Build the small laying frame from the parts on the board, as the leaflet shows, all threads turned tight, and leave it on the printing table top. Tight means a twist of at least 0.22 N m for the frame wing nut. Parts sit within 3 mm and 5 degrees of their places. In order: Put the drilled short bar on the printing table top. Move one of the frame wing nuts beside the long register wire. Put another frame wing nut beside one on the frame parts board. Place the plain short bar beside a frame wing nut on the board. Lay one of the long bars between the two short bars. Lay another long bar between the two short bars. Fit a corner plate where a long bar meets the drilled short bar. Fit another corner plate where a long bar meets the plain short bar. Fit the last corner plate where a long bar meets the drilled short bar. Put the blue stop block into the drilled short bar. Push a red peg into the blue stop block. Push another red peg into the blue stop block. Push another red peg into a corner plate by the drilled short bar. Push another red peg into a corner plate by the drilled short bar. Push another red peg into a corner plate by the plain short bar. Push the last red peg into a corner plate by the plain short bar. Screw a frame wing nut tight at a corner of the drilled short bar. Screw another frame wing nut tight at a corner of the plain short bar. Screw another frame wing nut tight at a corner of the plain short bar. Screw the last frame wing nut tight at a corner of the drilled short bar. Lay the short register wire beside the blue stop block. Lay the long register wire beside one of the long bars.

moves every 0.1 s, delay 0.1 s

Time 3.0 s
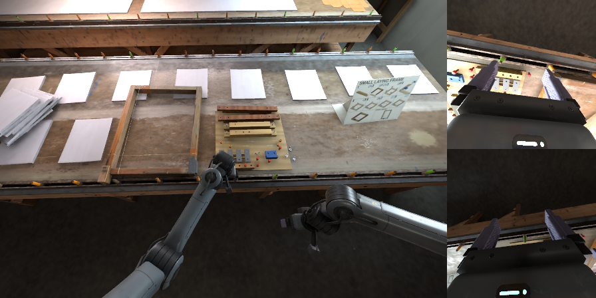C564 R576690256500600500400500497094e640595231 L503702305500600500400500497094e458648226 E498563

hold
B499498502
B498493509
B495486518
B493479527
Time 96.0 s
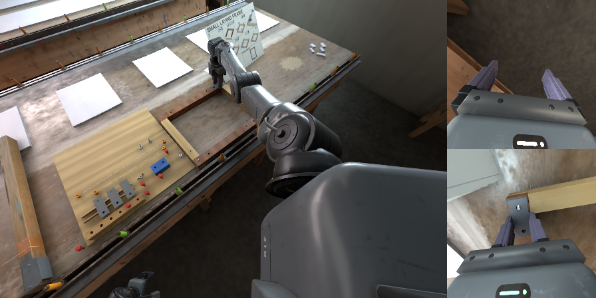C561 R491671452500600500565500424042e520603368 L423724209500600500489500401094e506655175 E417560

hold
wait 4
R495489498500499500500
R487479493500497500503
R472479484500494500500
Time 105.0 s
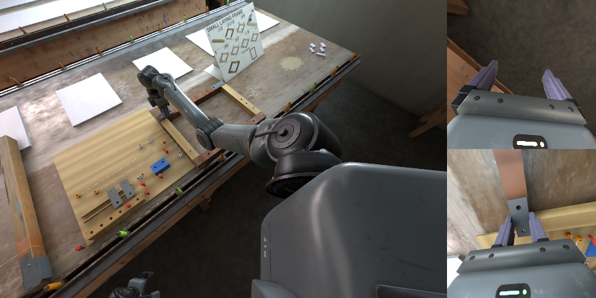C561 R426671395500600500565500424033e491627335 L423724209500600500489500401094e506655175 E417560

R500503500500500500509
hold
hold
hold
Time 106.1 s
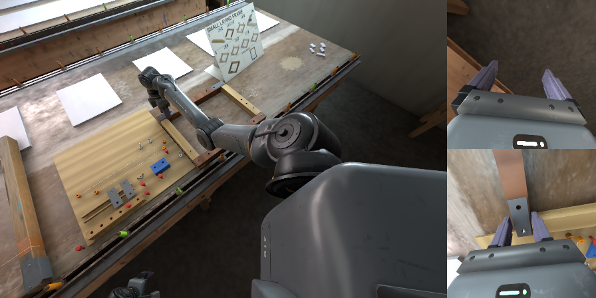C561 R426669395500600500565500424042e491625335 L423723209500600500489500401094e506653175 E417560

R499477500e500480500 L500478500e500480500
R500475500e499479500 L500475500e501480500
R501478500e500480500 L500477500e500480500
R500479500e500480500 L500478500e500480500
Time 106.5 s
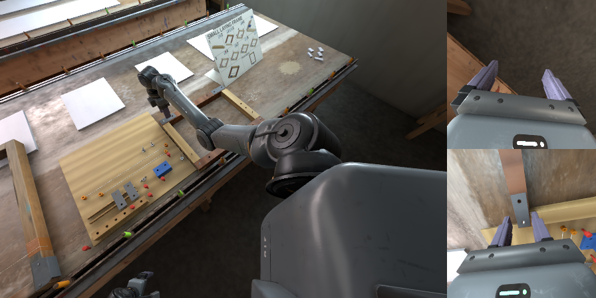C561 R425663394500600500564500423042e489620333 L420717208500600500488500401094e502648173 E417560

R500481500e500480500 L500481500e500480500
R500481500e500480500 L500481500e500480500
R500480500e500480500 L500480500e500480500
R500479500e500480500 L500480500e500480500
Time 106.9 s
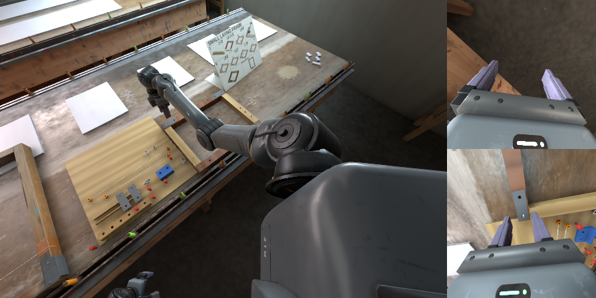C560 R427663398500600500564500423042e491620336 L421717212500600500488500401094e504648176 E417560

R500480500e500480500 L500480500e500480500
R500481500e500480500 L500481500e500480500
R500482500e500480500 L500482500e500480500
R500481500e500480500 L500481500e500480500
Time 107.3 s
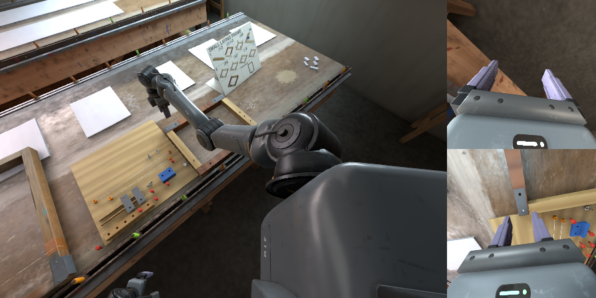C559 R426662400500600500564500424042e490619339 L421715214500600500488500401094e504646179 E417560

R500480500e500480500 L500480500e500480500
R500479500e500480500 L500479500e500480500
R500482500e500480500 L500482500e499480500
R500487500e501481500 L500487500e498480500
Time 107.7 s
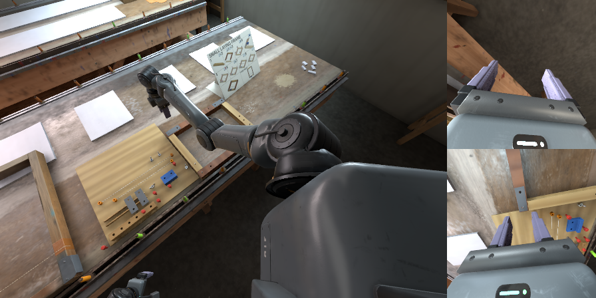C560 R424663397500600500565500424042e489620336 L420717211500600500489500401094e503648176 E417560

R500493500e501488500 L500493500e499487500
hold
hold
hold
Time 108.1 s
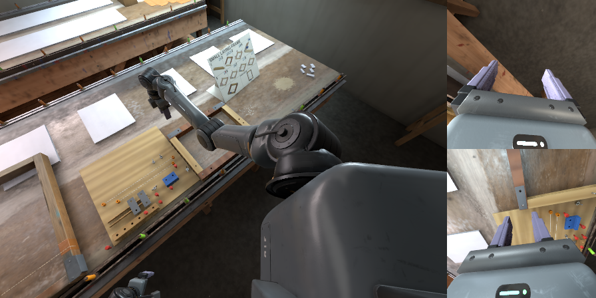C560 R424667393500600500565500424042e488623332 L419720207500600500488500401094e501650172 E417560

hold
hold
R497503490500504500503
R493507478500509500500
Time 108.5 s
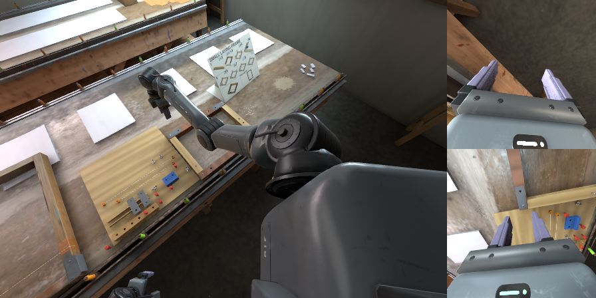C560 R423667390500600500561500421042e488624331 L419720207500600500488500401094e501650172 E417560

R488513464500515500500
R484515454500520500500
R482518448500522500500
R481519446500523500500
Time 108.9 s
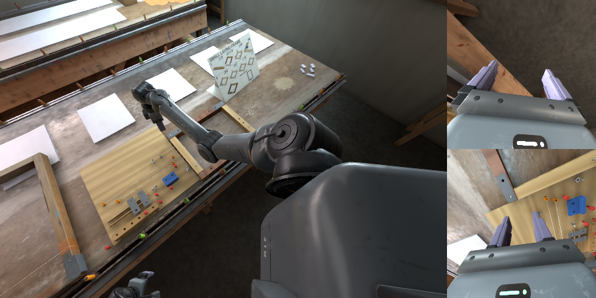C560 R417673372500600501539500408045e489631320 L419720207500600500488500401094e501650172 E417560

R481519445499524500500
R481518445499524500500
R481518444500523500500
R482519445500523500500
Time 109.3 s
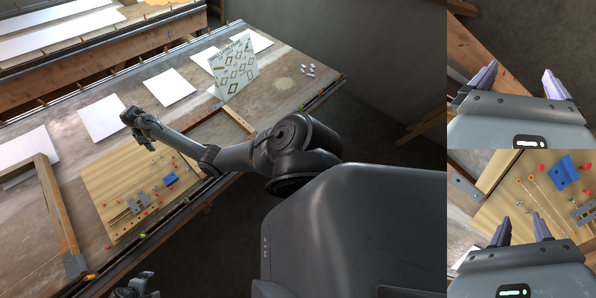C560 R407683345500600500499500400045e490636309 L419720207500600500488500401094e501650172 E417560

R481519445500524500500
R481519445500524500500
R480518445500523500500
R481518445499523500500
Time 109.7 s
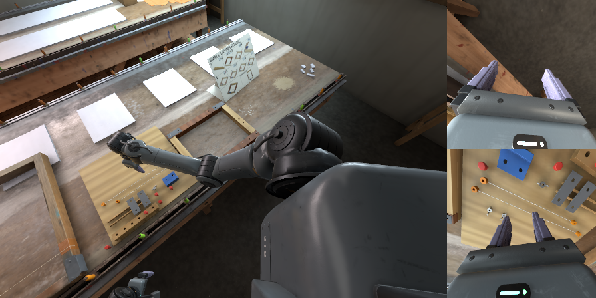C560 R399691320501600500463500407045e487636300 L419720207500600500488500401094e501650172 E417560

R481518445499524501500
R481518445500523501500
R482517448500522500500
R484515453500520500500
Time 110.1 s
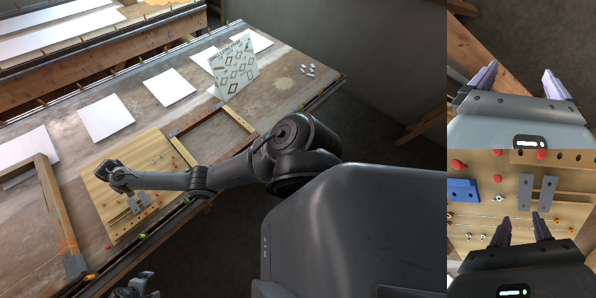C560 R391698299500600500436500423045e479631288 L419720207500600500488500401094e501650172 E417560

R488511465500515500500
R492508477500510500500
R496504490
R499501497
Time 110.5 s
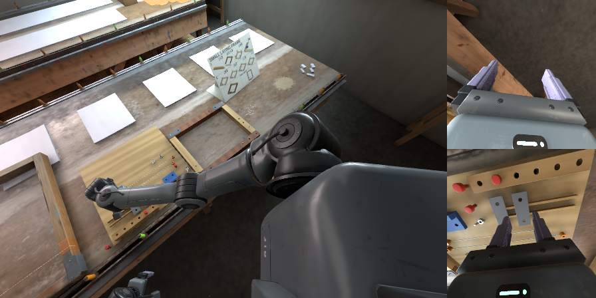C560 R388702288500600500424500435045e473626282 L419720207500600500488500401094e501650172 E417560

hold
hold
R500508500
R500516500
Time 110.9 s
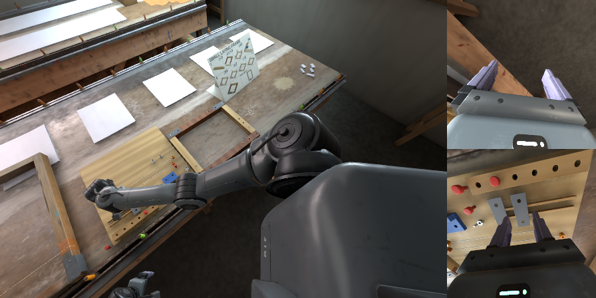C560 R388704288500600500424500434045e473626282 L419720207500600500488500401094e501650172 E417560

R500519501
R500518501500501501500
R500513500
R501508499500500500500
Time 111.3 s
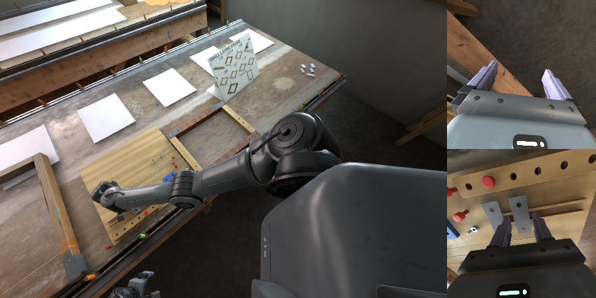C560 R388711288500600500424500435045e471623282 L419720207500600500488500401094e501650172 E417560

R500504500
R500502500500500500475
R500501500
hold
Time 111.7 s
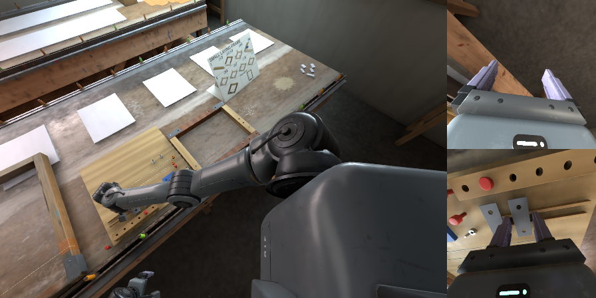C560 R388712288500600500424500435045e470622282 L419720207500600500488500401094e501650172 E417560

hold
hold
hold
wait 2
R503487502
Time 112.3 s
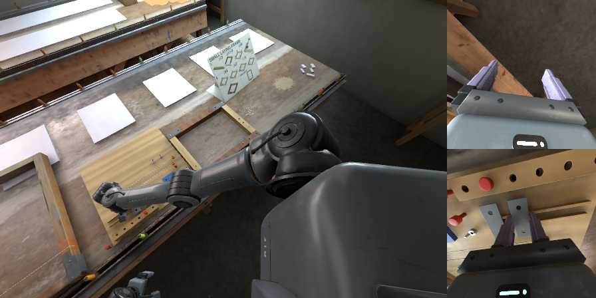C560 R388712288500600500424500435033e470622282 L419720207500600500488500401094e501650172 E417560

R508476506500501500500
R524478511500502500500
R539486518500504499500
R551493524500507499500
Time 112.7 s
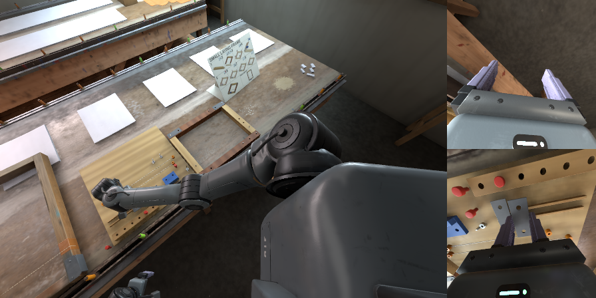C561 R397706294499600500422499437033e486638286 L420722209500600500488500401094e503652174 E417560

R558496528500510499500
R561498529500514499500
R561499529500518499500
R560499529500522499500
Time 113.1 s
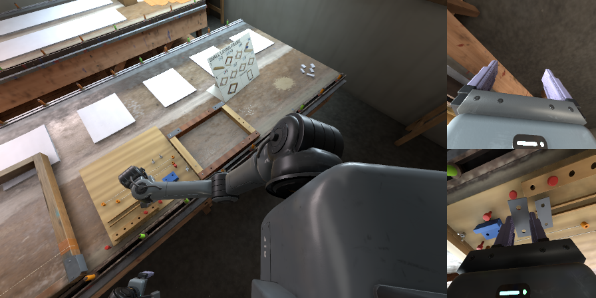C560 R420702303499600500412499452033e508648293 L419720207500600500488500401094e501650172 E417560

R560499530500527499500
R560499530500534499500
R560498530500539499500
R557498529500543499500
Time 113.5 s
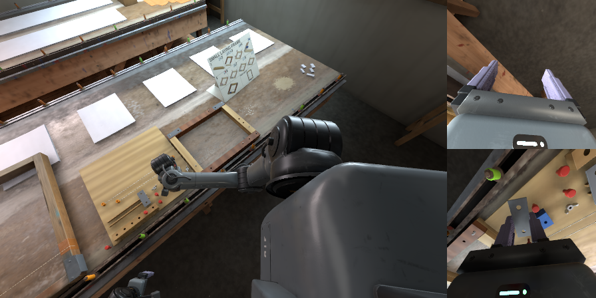C560 R446701316499600500400499495033e531651303 L419720207500600500488500401094e501650172 E417560

R553499527500545499500e543497513
R548499524500543499500e540497502
R542499521500539499500e535497497
R532499516501531500500e525497495
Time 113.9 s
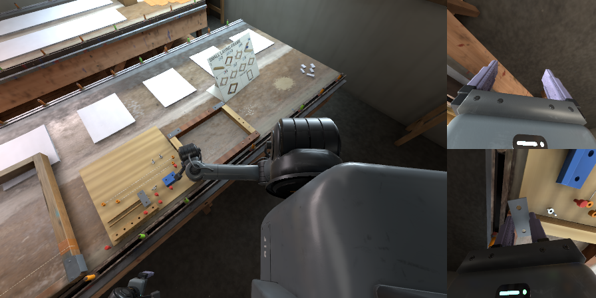C560 R468700327500600499417500556033e548650305 L419720207500600500488500401094e501650172 E417560

R521499511501521500500e516498497
R510500505500511499500
hold
hold
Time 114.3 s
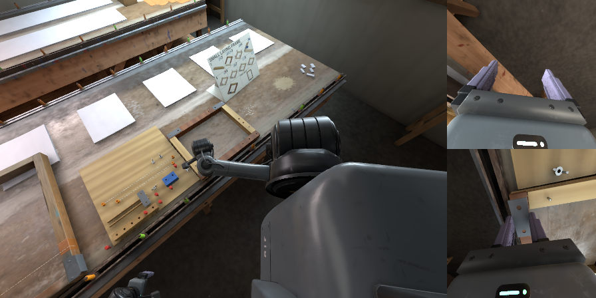C560 R476700331500600500436500577033e552649304 L419720207500600500488500401094e501650172 E417560

hold
R500507500
R500514500
R499515499
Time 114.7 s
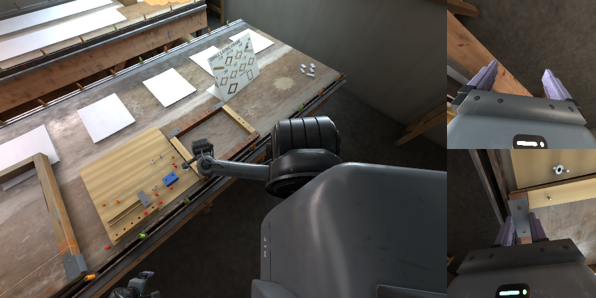C560 R476703331500600499436501576033e551650301 L419720207500600500488500401094e501650172 E417560

R499511500
R500508501
R501506501500499500510
R500503500500499501509
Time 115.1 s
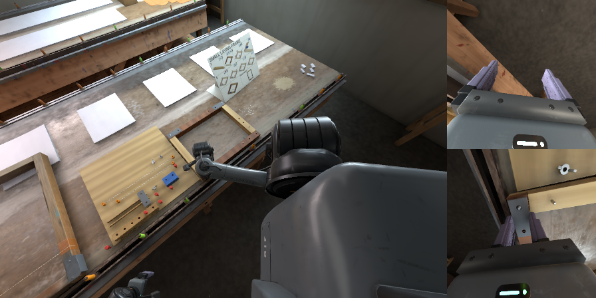C560 R476707331500600499435501576033e549651296 L419720207500600500488500401094e501650172 E417560

hold
hold
hold
R500500499
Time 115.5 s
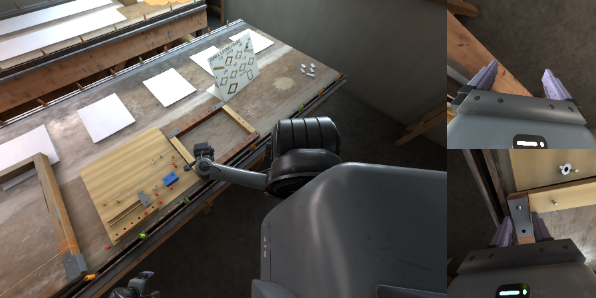C560 R476707331500600500435500576042e548651294 L419720207500600500488500401094e501650172 E417560

hold
hold
hold
R498491500500498500500
R495484498500493500503
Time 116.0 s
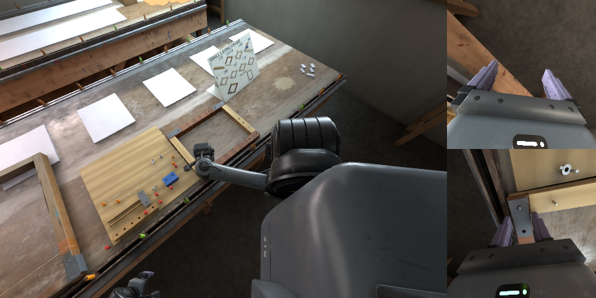C560 R476707331499600499435500576042e549651296 L419720207500600500488500401094e501650172 E417560

R489487497501481500500
R483495493500469500500
R478499489500461500500
R476499488500458500503
